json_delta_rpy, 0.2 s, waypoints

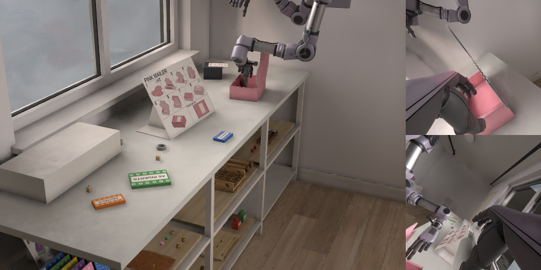R 478 -141 1216, 10 57 -82, 14 81 57, 96, tips 15 -12 123, 26 106 124, 5 107 126, -16 102 122, -39 99 105. L 390 88 905, -1 -23 -97, 5 97 -23, 52, tips 15 -13 124, 23 -80 125, 5 -81 125, -11 -40 66, -27 -38 60. Base. Camera -43 2796 1793, 22 -89 -41, -97 -24 1

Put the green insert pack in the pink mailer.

{"right": {"position": {"x": 0.0, "y": -0.1, "z": 0.0}, "thumb": {"thumb_x": 0.1, "thumb_y": -0.1, "thumb_z": 0.5}, "index": {"index_x": -0.5, "index_y": 0.2, "index_z": 0.2}, "middle": {"middle_x": 0.0, "middle_y": 0.2, "middle_z": 0.0}, "ring": {"ring_x": -0.3, "ring_y": 4.0, "ring_z": -0.8}, "little": {"little_x": -1.0, "little_y": 3.0, "little_z": -1.0}}, "left": {"position": {"x": 0.5, "y": 18.9, "z": 0.0}, "rotation": {"roll": 0.9, "pitch": 0.7, "yaw": 3.5}, "grip": 0.60, "thumb": {"thumb_x": 0.0, "thumb_y": 3.0, "thumb_z": 0.0}, "index": {"index_x": 0.0, "index_y": -3.0, "index_z": 0.0}, "middle": {"middle_x": 0.0, "middle_y": -3.0, "middle_z": 0.0}, "ring": {"ring_x": -0.2, "ring_y": 0.1, "ring_z": 0.0}, "little": {"little_x": 0.0, "little_y": 0.0, "little_z": 0.1}}, "base": {"forward": 0.0, "left": -0.1, "turn_left": 0.0}}
